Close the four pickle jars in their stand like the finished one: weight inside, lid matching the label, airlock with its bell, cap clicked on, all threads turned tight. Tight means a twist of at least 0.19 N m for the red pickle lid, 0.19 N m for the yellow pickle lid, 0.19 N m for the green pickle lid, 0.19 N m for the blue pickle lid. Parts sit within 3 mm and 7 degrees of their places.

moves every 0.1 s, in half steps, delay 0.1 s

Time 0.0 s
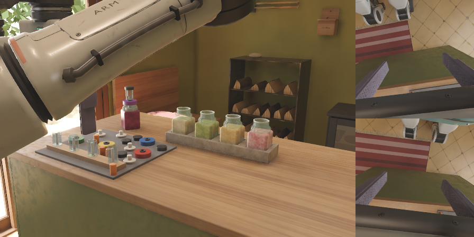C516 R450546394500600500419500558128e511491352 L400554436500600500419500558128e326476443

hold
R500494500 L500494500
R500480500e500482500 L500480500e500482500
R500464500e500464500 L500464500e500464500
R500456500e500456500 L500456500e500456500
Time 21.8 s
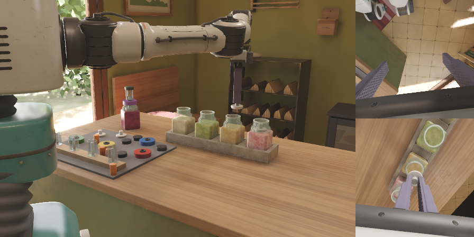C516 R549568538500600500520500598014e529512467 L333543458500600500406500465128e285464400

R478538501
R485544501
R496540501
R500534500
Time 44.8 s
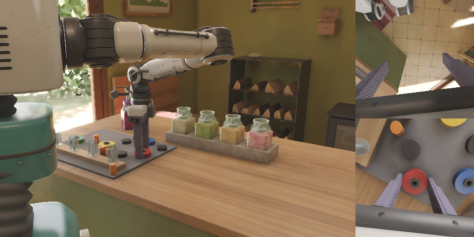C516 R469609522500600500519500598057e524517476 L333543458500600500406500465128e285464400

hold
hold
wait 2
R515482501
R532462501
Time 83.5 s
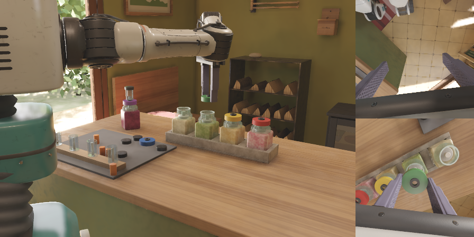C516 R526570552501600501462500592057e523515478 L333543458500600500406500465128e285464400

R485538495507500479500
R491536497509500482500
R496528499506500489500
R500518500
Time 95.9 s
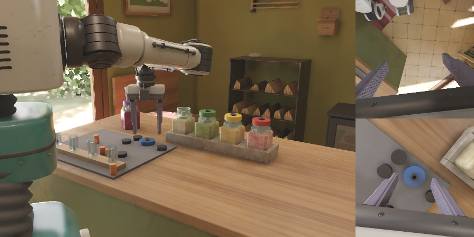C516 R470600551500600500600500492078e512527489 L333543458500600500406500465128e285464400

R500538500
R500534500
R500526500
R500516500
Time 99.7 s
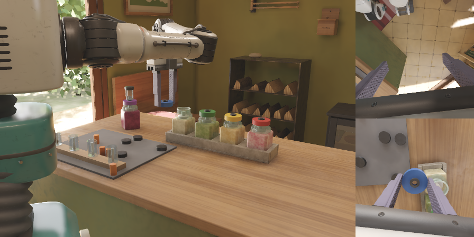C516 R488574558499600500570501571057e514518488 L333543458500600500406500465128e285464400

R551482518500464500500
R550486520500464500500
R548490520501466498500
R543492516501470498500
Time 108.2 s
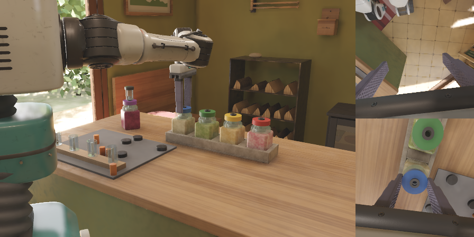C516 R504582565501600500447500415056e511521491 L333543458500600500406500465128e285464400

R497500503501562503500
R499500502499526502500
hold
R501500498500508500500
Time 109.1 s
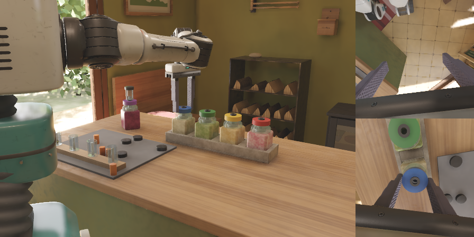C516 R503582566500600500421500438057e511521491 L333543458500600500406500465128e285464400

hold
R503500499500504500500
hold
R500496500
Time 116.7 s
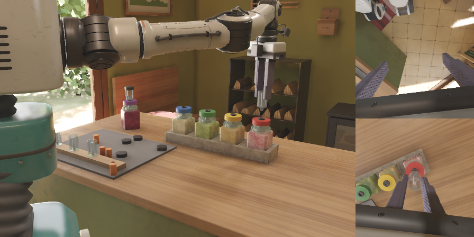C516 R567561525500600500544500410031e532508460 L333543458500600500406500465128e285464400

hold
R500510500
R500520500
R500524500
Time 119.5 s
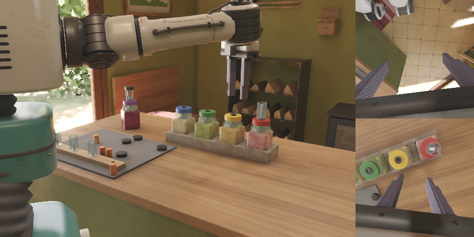C516 R543561523501600500551500414052e534503449 L333543458500600500406500465128e285464401

R398520488499490502500
R398522488499492502500
R398524488499492502500
R398524488499490502500
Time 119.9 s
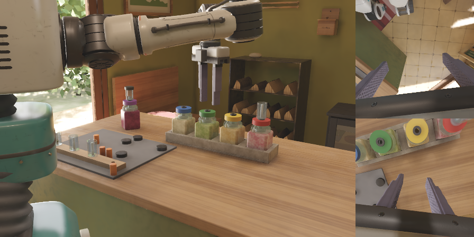C516 R521565520501600500556500417052e535501446 L333543458500600500406500465128e285464401

R400524489499490502500
R400524489499490502500
R400526489499490502500
R400526489499492502500
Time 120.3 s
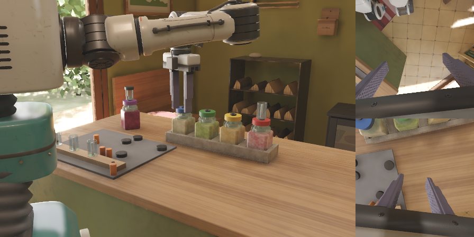C516 R499571518501600500563499422052e534503450 L333543458500600500406500465128e285464401

R402526490499492502500
R402526488499490502500
R400526487499490502500
R400526489499492502500
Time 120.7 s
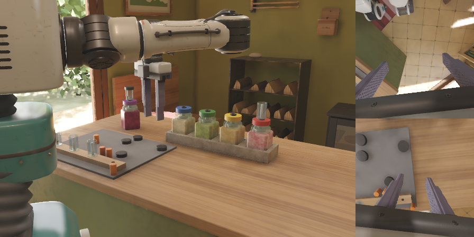C516 R477576515501600500568499427052e531509461 L333543458500600500406500465128e285464400

R402526490499492502500
R400526487499490502500e455542571
R400526487500490500500
R402522490502490501500
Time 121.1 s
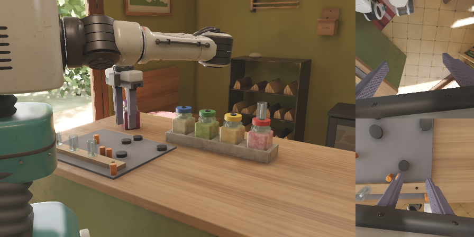C516 R455582513500600500573499432052e523519477 L333543458500600500406500465128e285464400

R402522488500492500500
R412520490499492502500
R429516491499494502500
R453510494502496501500
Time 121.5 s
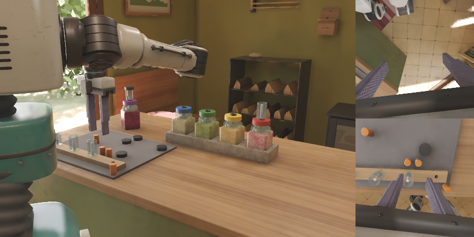C516 R435587511500600500577500436052e508528492 L332543458500600500406500465128e285464400

R481504500502498501500
hold
hold
hold
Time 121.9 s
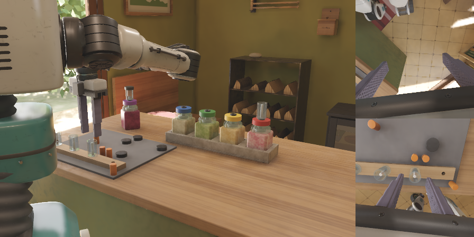C516 R431588510500600500578500437052e503531495 L333543458500600500406500465128e285464400

R500522500
R500544500
R502546501
R500536500
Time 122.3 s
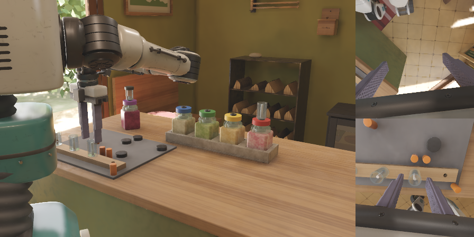C516 R431595510500600500578500437052e504533494 L333543458500600500406500465128e285464400

R500524500
R500516500
hold
hold
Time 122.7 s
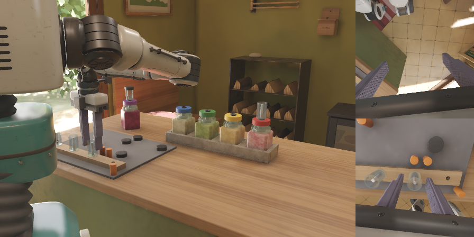C516 R431599510500600500578500437052e504535493 L333543458500600500406500465128e285464400

R500500500500500500476
hold
hold
hold
hold
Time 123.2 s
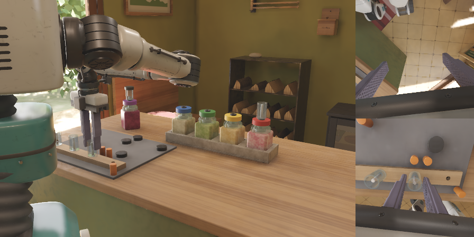C516 R431599510500600500578500437031e504535493 L333543458500600500406500465128e285464400

hold
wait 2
R502476501
R508452503
R535442509
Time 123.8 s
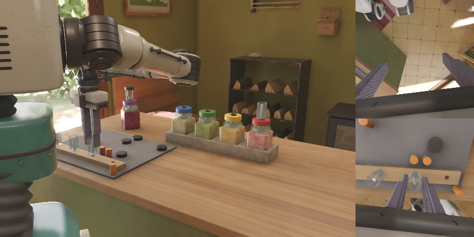C516 R431595510500600500578500437031e504534493 L333543458500600500406500465128e285464400

R567444516
R588450521
R594456523
R596462524
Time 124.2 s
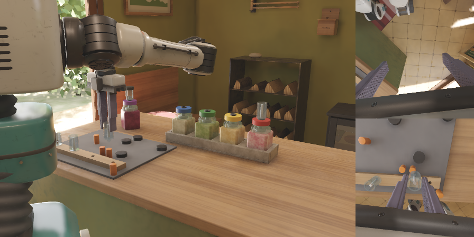C516 R446583514500600500578500437031e514526487 L333543458500600500406500465128e285464400

R597466525
R599468525
R599470525
R597472525
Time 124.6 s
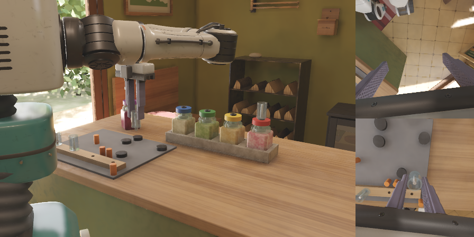C516 R471575520500600500578500437031e527515470 L333543458500600500406500465128e285464400

R599474525
R599474525
R599476525
R599476525
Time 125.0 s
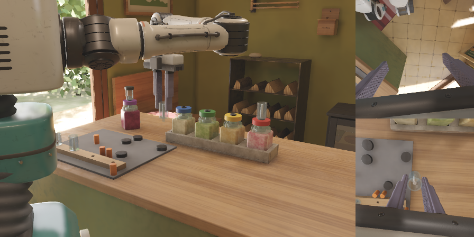C516 R490570525499600500578500437031e531510463 L333543458500600500406500465128e285464400

R601478526
R601480526
R601482526
R601482526
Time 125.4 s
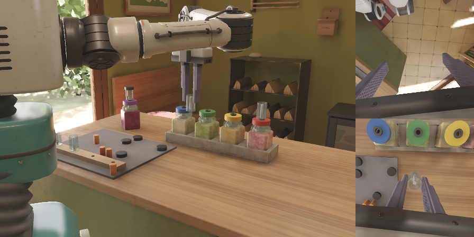C516 R512565530499600500578500437031e532507459 L333543458500600500406500465128e285464400

R601484526
R601488526
R597490527
R582494521
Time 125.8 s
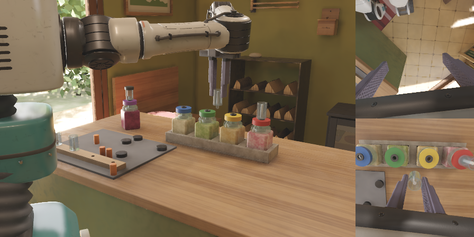C516 R535562536499600500578501437031e531509461 L333543458500600500406500465128e285464400

R560498515
R533500510
R509500505
hold
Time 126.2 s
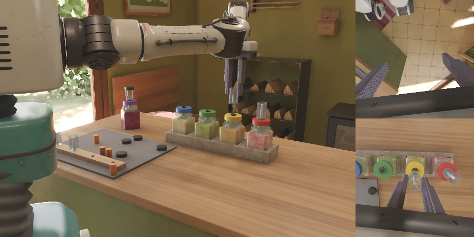C516 R546561538499600500578500437031e529512467 L333543458500600500406500465128e285464400

hold
R500510500
R500520500
R500526500
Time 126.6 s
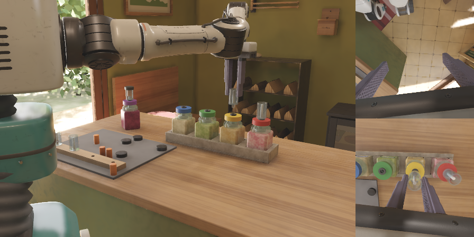C516 R546564538500600500578500437031e529512467 L333543458500600500406500465128e285464400

R502526501
R500524500
R500522500
R500518500
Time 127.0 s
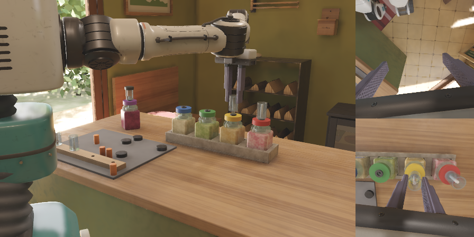C516 R546568538500600500578500437031e529511466 L333543458500600500406500465128e285464400

R500514500
R500508500
hold
hold
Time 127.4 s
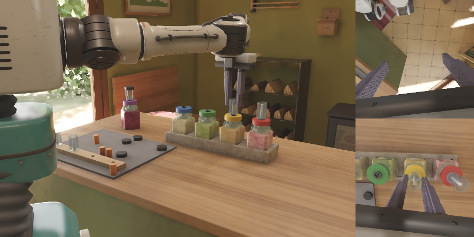C516 R546571538500600500578500437031e530511465 L333543458500600500406500465128e285464400

R500500500500502500521
hold
R500500500500500500500
hold
hold
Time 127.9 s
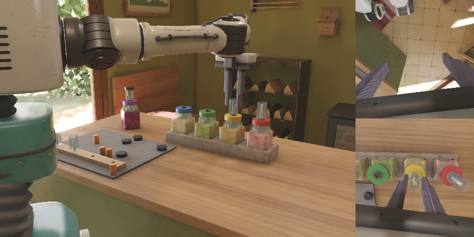C516 R546571538500600500577500437035e530511465 L333543458500600500406500465128e285464400

hold
R500496500
R500476500
R494456500
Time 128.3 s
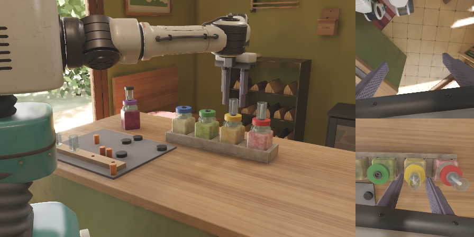C516 R546570538500600500577500437052e530511465 L333543458500600500406500465128e285464400

R471446498500498500500
R443446494
R421462488500498500500
R405484487500496500500
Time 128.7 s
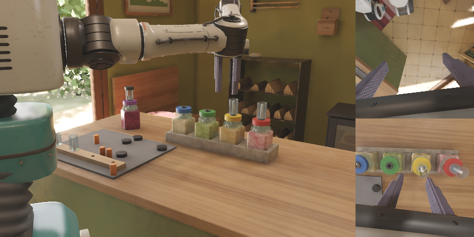C516 R537559538500600501578500438052e530511465 L333543458500600500406500465128e285464400

R398502487
R398510488497496501500
R398516488
R396518488499496502500
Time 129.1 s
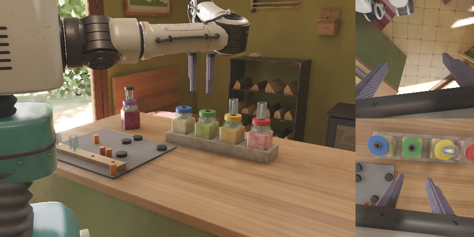C516 R515559535501600500580499440052e530510463 L333543458500600500406500465128e285464400

R398520487
R400522487499498502500
R400524489499496502500
R400524489499496502500e481514534 Le500500500
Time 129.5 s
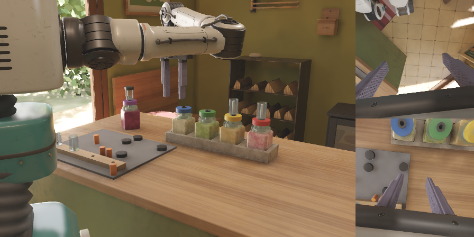C516 R493564532501600500581499442052e529512467 L333543458500600500406500465128e285464400

R400524487499496502500e477514539
R400524487
R403530486499498502500
R402528488499496502500
